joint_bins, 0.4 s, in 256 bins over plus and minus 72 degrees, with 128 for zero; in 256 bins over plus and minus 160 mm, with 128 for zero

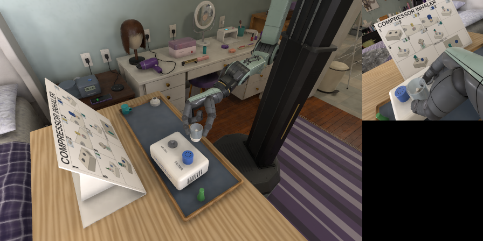R joints -42 -4 106 -21 -43 90, 525 378 133, 28 76 -59, 93 -36 -1, 20, tips 20 28 148, 21 82 150, 8 54 76, -13 52 68. Torso joints 778. Camera 659 808 574, -14 -74 -66, -98 19 0

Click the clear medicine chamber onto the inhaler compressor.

141 128 128 136 130 119 11 129 130 127 128 127 127 128 128 128 128 128 128 128
